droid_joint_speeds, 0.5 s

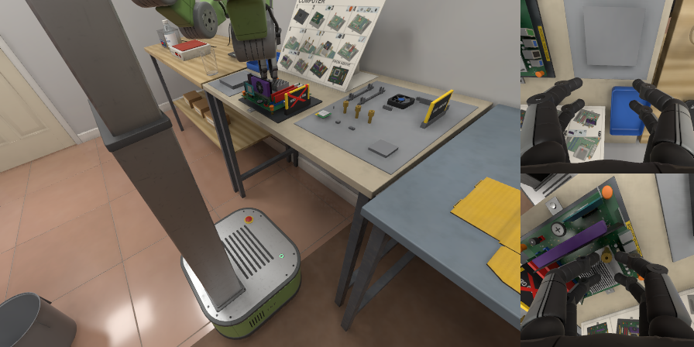R joints -51 21 7 78 129 136 117, 384 170 874, 0 0 -100, 46 89 0, 21, tips 18 -18 146, 18 19 147, -18 18 146, -18 -18 147. L joints 27 1 38 80 106 164 -13, 456 392 943, 0 0 -100, 3 100 0, 72, tips 18 44 147, 18 -44 147, -18 -44 147, -18 44 147. Torso joints 776. Base. Camera -133 -555 1193, 37 65 -66, 80 -58 -13

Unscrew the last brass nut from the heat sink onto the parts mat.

[0.00, 0.00, -0.01, 0.00, 0.01, -0.02, 0.01, 0.89, 0.000, 0.005, 0.000, 0.000, -0.010, 0.000, 0.000, -0.005, -0.001, 0.000, 0.009, 0.000, 0.00, 0.00, 0.00, 0.00, 0.00, 0.00, 0.00, 0.43, 0.000, 0.000, 0.000, 0.000, 0.000, 0.000, 0.000, 0.000, 0.000, 0.000, 0.000, 0.000, 0.000, 0.000, 0.000, 0.000]
